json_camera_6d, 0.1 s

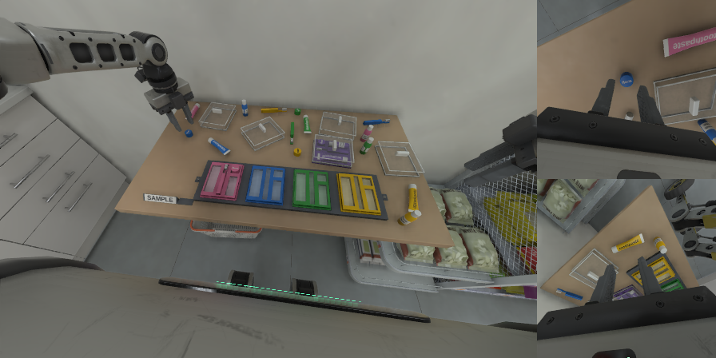R 413 -13 358, -15 47 87, -53 71 -47, 36. L -276 -181 585, 0 55 83, 64 -64 42, 37. Base. Head 7 56. Camera 428, 0 -55 -83
{"right": {"position": [0.413, -0.013, 0.358], "rotation": [0.837, 0.529, -0.140, -0.526, 0.708, -0.471], "gripper": 0.036}, "left": {"position": [-0.276, -0.181, 0.585], "rotation": [-0.765, -0.536, 0.357, 0.644, -0.637, 0.423], "gripper": 0.037}, "base": [0.000, 0.000, 0.000], "head": [0.119, 0.985]}

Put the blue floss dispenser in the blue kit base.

{"right": {"position": [0.413, -0.013, 0.358], "rotation": [0.837, 0.529, -0.140, -0.526, 0.708, -0.471], "gripper": 0.036}, "left": {"position": [-0.276, -0.174, 0.596], "rotation": [-0.762, -0.539, 0.359, 0.647, -0.635, 0.422], "gripper": 0.037}, "base": [0.000, 0.000, 0.000], "head": [0.118, 0.984]}
